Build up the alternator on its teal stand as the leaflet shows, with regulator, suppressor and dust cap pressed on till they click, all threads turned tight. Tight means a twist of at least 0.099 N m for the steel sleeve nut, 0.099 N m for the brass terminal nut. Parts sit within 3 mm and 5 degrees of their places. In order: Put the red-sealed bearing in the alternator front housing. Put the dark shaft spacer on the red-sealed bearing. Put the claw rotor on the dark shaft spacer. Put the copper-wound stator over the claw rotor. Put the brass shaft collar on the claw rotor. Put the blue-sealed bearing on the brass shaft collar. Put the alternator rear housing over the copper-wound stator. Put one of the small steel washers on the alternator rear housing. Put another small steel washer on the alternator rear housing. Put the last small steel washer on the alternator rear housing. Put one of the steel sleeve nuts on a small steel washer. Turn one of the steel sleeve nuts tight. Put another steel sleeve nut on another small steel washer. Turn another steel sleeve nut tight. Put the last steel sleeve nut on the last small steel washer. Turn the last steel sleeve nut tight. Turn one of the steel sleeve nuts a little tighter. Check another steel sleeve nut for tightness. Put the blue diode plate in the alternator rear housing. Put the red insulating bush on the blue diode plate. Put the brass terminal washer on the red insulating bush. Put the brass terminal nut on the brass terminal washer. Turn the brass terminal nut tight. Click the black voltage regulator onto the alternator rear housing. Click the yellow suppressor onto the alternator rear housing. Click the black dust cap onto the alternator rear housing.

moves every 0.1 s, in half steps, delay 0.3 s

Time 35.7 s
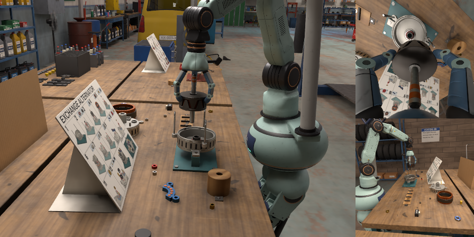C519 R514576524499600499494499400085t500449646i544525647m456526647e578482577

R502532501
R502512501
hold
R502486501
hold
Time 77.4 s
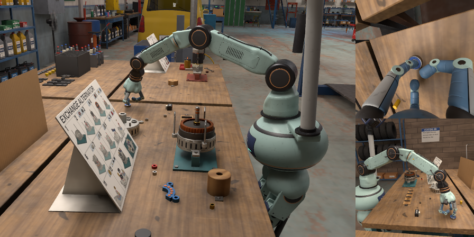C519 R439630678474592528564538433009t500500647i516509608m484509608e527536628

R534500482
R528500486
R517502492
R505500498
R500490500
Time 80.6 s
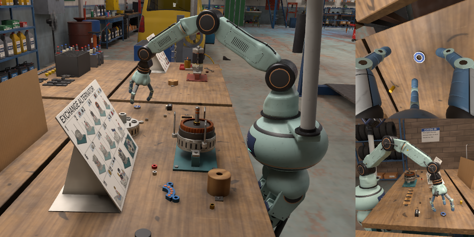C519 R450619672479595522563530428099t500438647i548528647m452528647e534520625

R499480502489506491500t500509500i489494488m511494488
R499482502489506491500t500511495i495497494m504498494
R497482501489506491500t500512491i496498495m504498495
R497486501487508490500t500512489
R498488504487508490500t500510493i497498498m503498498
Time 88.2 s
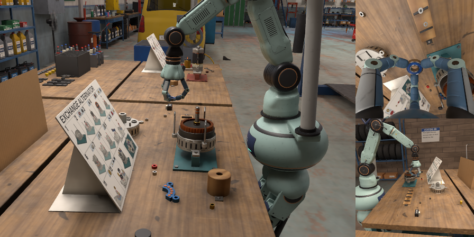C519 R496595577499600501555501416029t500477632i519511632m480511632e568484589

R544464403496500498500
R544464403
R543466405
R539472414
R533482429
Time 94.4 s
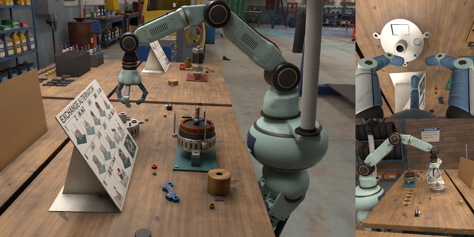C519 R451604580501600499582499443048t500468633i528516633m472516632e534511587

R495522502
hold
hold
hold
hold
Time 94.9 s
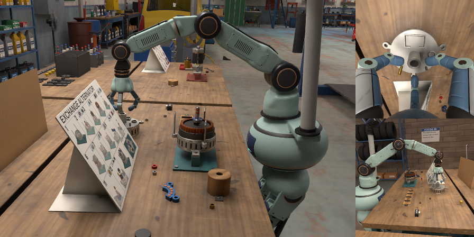C519 R444612585500600500585500447048t500468633i528516633m472516632e527521590

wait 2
R498518499500502500500
R498536499500504500500
R498542499500506500500
R498534499500506500500
R500520500
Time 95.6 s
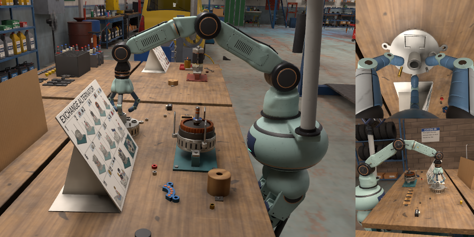C519 R444614585500600500584500446048t500468633i528516633m472516632e527522590

R500506500
hold
Rt500505500i496498500m504497500
hold
Ri496498500m504498500
Rt500506500i496498500m504498500
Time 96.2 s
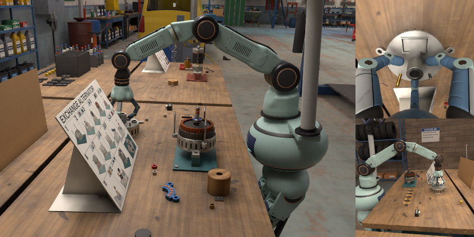C519 R444620585500600500582500443048t500468633i528516633m472516632e525525590

Ri496498500m504498500
Rt500504500i496497500m504498500
Rt500503500i496497500m504498500
Rt500503500i496497500m504498500
Rt500501498i496498497m504497497
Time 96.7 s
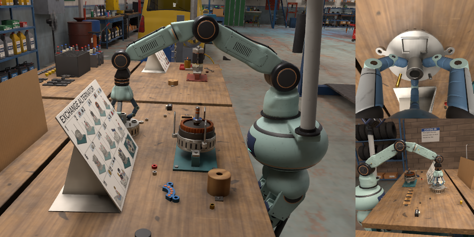C519 R444620585500600500582500443034t500476633i522513633m478513632e525525590

Rt500508494i487493491m513493491
Rt500514490i480489483m520488484
Rt500515490i479488483m521488483
Rm521488484
hold
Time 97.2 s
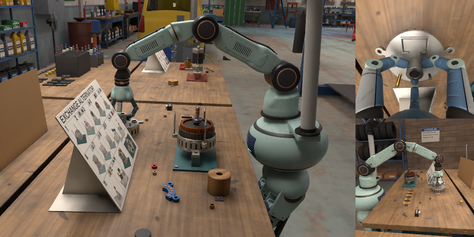C519 R444620585500600500582500443027t500479631i518510632m481511631e525525590

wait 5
R500496500
hold
hold
hold
R503474499500508500500
R505448498500516500500
R512424492500524500500
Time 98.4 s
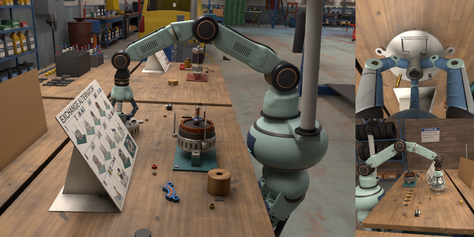C519 R443620585500600500582500443027t500479631i519510631m482510631e525525590

R524410484500530500500
R540406472500536500500
R557414459500538500500
R570430449500536500500
R577442442499534497500
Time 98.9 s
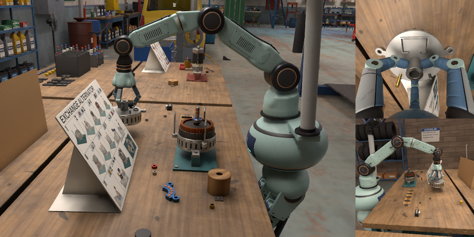C519 R447603582499600500569500428026t500479632i519510631m482510631e530517589

R582448440499536497500
R583452438499536497500
R585452439498534499500
R585450439498534499500
R583450438499534497500
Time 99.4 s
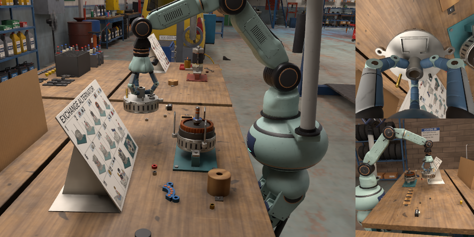C519 R467587568499600500541501409026t500479632i519510631m482510631e547498584

R583452438499534497500
R583452438500534500500
R583450438500534500500
R582450440499534497500
R581454439499534497500
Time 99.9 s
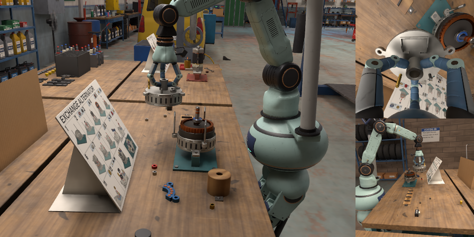C519 R489574551499600500510500400026t500479632i519510631m482510631e566486582

R577466442499536497500
R570486447498536499500
R554522460499538497500
R536554472499538497500
R515578485498534499500
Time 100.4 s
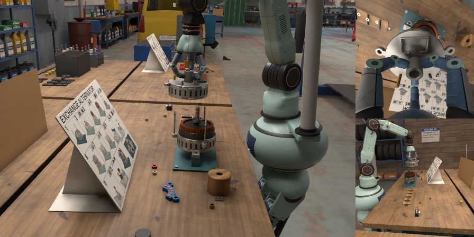C519 R510564535499600501477501403026t500479632i519510631m482510631e581480582

R504584495498530499500
R500568500498522499500
R500546500500514500500
R500522500500508500500
R502506501
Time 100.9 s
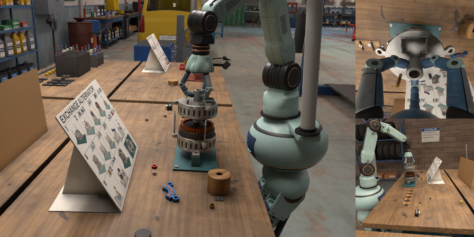C519 R517581530500600501448501415026t500479632i519510631m482510631e580481580

hold
hold
hold
hold
hold
hold
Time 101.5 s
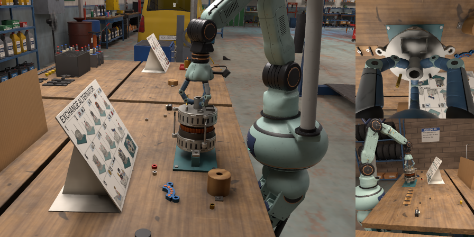C519 R517586530500600500444501417026t500479632i519510631m482510631e578482578

hold
R500498500t500514491m520487483
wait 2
R500498500
hold
R500498500
R500504500502502501500
R502510501
R502512501503502499500
R500512500
R500506500500500500500
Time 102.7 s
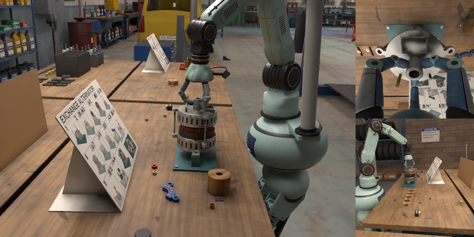C519 R517587530500600501443501418026t500479632i518510631m482510631e578482578

hold
hold
R500508500
R500518500
R500520500
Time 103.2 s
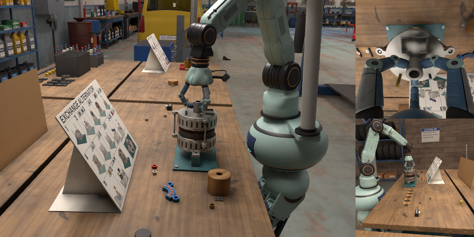C519 R517589530500600502443502418026t500479632i518510631m482510631e576482577

R500516500
hold
hold
R500504500t500511494i483491489m516490488
Rt500504498i494497497m506496497
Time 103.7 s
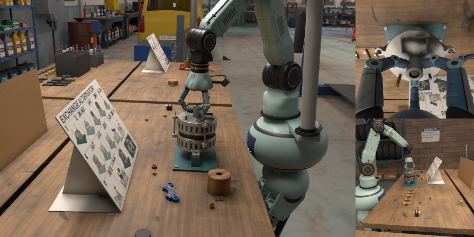C519 R517593530500600502443502418026t500479632i519510631m482510631e575483576

Rt500499500i501500500m499500500
Rt500497500i503502500m498502500
Rt500495500i504503500m496503500
Rt500492501i506504501m494504501
Rt500494501
Rt500497501
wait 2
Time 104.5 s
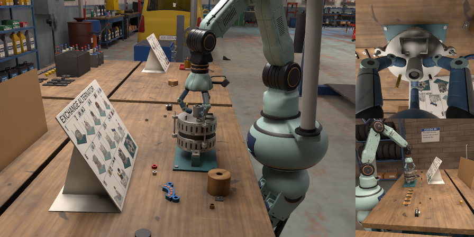C519 R517594530500600502443502418040t500471632i524513632m476514632e574483575

R500484500t500495505i512507513m488507513
R502468501t500481513i521512514m479512514
R502452501t500471512i525515510m475515510
R500440500t500466507i531518503m469518503
R500438504t500471502i523514501m477514501
R502442512t500480500i517510499m483510499
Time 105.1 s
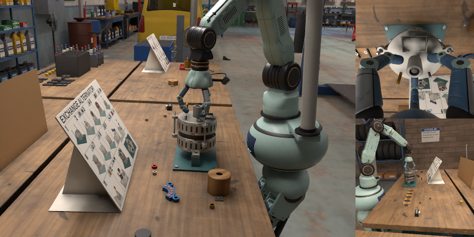C519 R517591530500600502443502418066t500462640i537521644m463521644e576483576

R504466530
R507492549t500494499
R510512563
R511524572t500499499
R513528577500498500500
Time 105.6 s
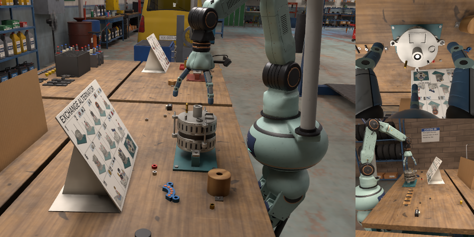C519 R518576533500600502443501418142t500421647i571541646m429541646e582480582

R514530580
R513528577
R513528577
R512530579
R512528579
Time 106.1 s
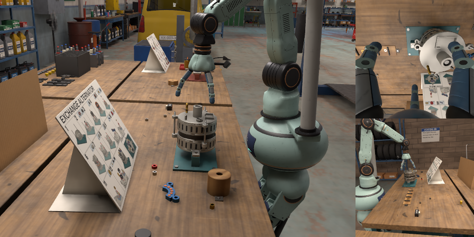C519 R521582553500600501444501417142t500418646i571541646m429541646e589478589

R512528579
R513528577
R513530577
R512530579
R512528579
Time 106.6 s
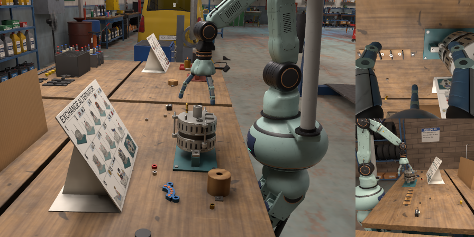C519 R524590574500600500443501418142t500418646i571541646m429541646e593477593

R512528579
R513528577
R512528579
R512530579
R510530578
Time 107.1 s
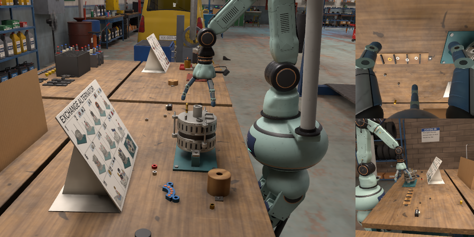C519 R528598596500600500444500417142t500418646i571541646m429541646e593477594

R510530578
R511534576500500500500
R508546567
R507556555
R505558535
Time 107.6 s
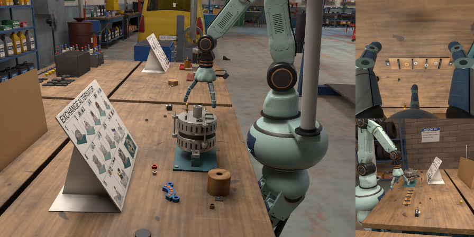C519 R531606617500600500443500417142t500418646i571541646m429541646e587478598

R503554519
R501544507
R499532502
R500516500
hold
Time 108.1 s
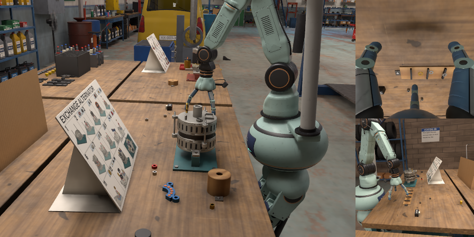C519 R533620629500600499444500417142t500418646i571541646m429541646e574483607

hold
hold
hold
R500500500500498500500
hold
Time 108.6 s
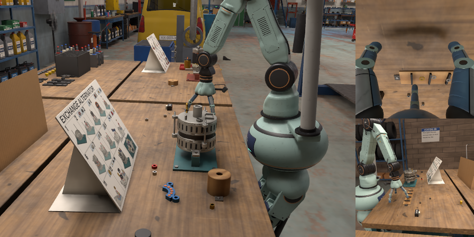C519 R533624629500600500444500417142t500418646i571541646m429541646e570485608

hold
R499500487
R498500475
R497498471
R498498475
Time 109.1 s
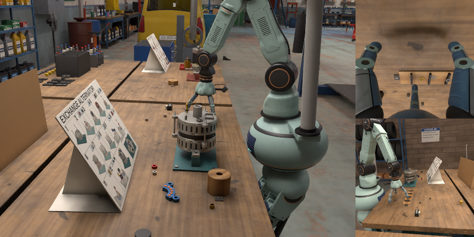C519 R533624629500600500444500417142t500418646i571541646m429541646e570485608

R499500487
hold
hold
R500500500
hold
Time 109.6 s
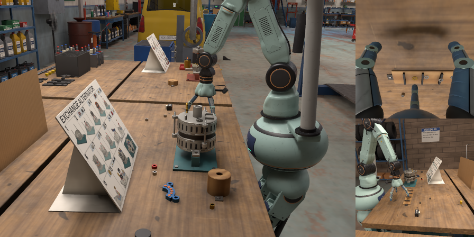C519 R533624623500600500444500417142t500418646i571541646m429541646e570484606

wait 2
R500512500
R500522500
R498522499
R498518499
R500516500
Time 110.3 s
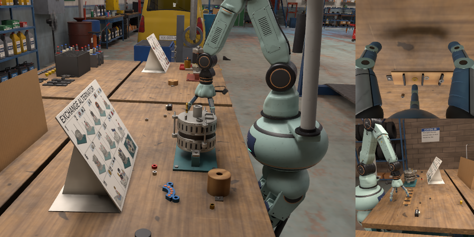C519 R533625623500600500444500417142t500418646i571541646m429541646e569484606

R500514500
R495508502
R488502503
R485502504
R483502504
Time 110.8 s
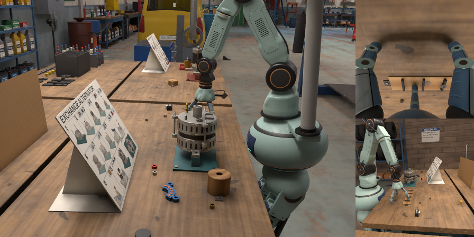C519 R532630623500600500444500417142t500418646i571541646m428541646e565487608

R483502504
R487502505
R492500503m501499501
hold
R500494500
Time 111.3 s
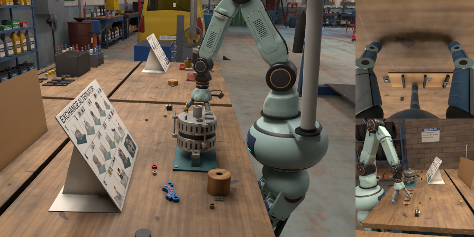C519 R528630624500600500444500417142t500418646i571541646m428542646e563488609

R500486500
R500476500
R500472500
R500482500
R500494500
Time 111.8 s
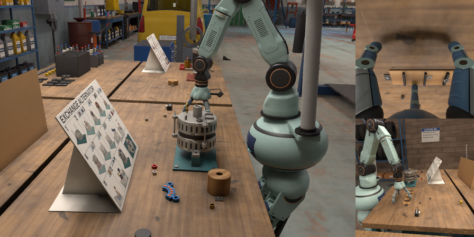C519 R528628625500600500444500417142t500418646i571541646m429541647e564488608

Rm500500499
hold
R501498498
R505486493
R508476486
R516486468
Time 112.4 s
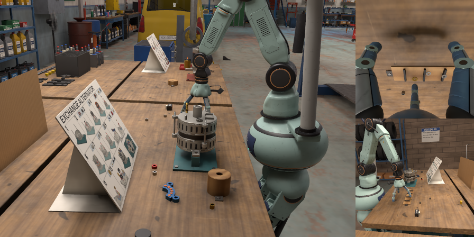C519 R528625625500600500444500417142t500418646i571541646m430540647e567486607

R522504453
R522514455
R516512468500500500500
R509506484
hold
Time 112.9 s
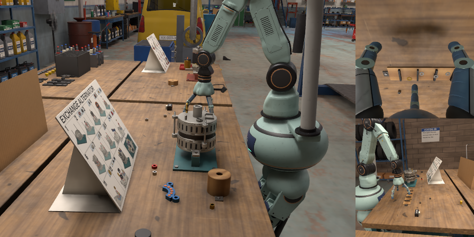C519 R531622618500600500444500417142t500418646i571541646m430541646e571483603

hold
hold
hold
hold
hold
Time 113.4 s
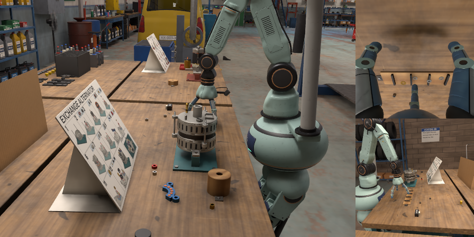C519 R533624614500600500444500417142t500418646i571541646m430541646e572483602

R501512498
R499522497
R498524499
R500520500
R500516500
R499512497
